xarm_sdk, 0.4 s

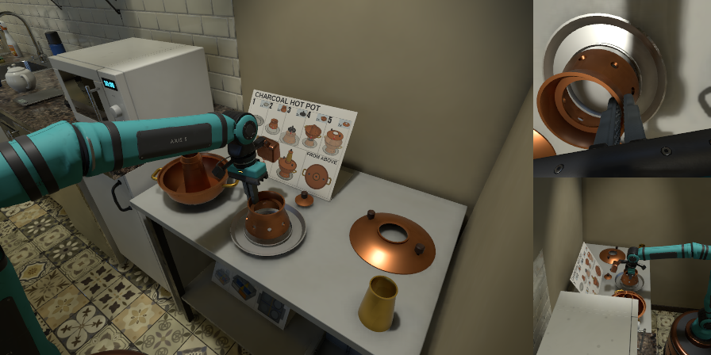R 689 49 100, 3 -13 -99, -21 97 -13, 7. Base. Camera 295 -512 666, 51 63 -58, 76 -65 -5
arm.set_servo_cartesian([689.3, 49.0, 100.3, -172.4, -0.1, -167.6])
arm.set_gripper_position(51)
base.move(0.0, 0.0, 0.0)

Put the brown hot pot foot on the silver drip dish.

arm.set_servo_cartesian([689.5, 48.1, 79.7, -171.9, -0.2, -167.6])
arm.set_gripper_position(0)
